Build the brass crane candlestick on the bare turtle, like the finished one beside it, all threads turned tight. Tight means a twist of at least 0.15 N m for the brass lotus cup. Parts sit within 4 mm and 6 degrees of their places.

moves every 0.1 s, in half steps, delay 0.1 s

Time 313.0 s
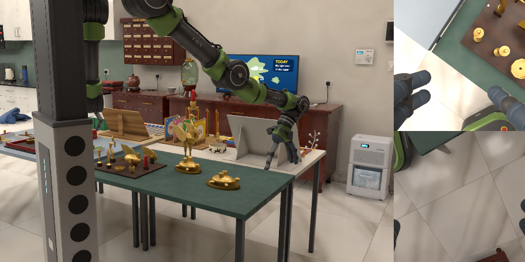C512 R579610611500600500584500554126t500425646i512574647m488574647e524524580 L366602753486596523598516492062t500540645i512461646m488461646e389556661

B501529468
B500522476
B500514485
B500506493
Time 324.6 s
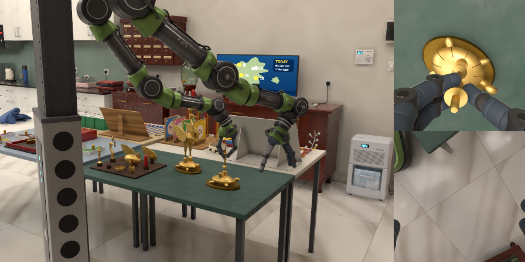C512 R576611606500600500588500548126t500425646i512574647m488574647e518524580 L534627704493600501598507484002t500511645i512493646m488492647e446543670

hold
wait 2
L496498499499500497500
L496500499498500496500
L496502499
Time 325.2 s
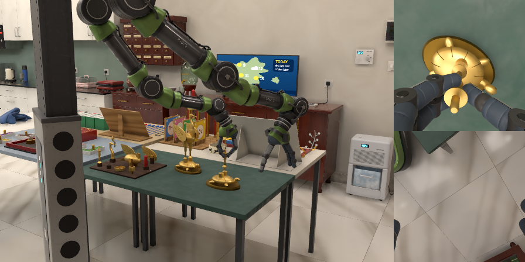C512 R576611606500600500588500548126t500425646i512574647m488574647e518524580 L534627704494600501598506484002t500511645i512493646m488492646e446543670

L497504498
L497506498498500499500
L498508499
L498508499
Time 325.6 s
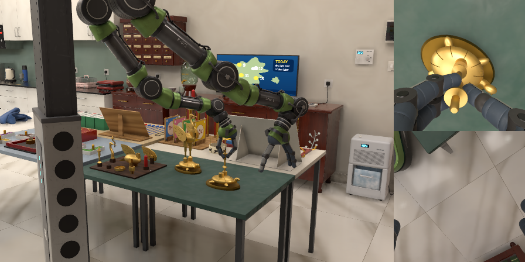C512 R576611606500600500588500548126t500425646i512574647m488574647e518524580 L534628704494600500598505483002t500511645i512493646m488492646e446543670

L498508499
L497508498
L498508499
L498510499
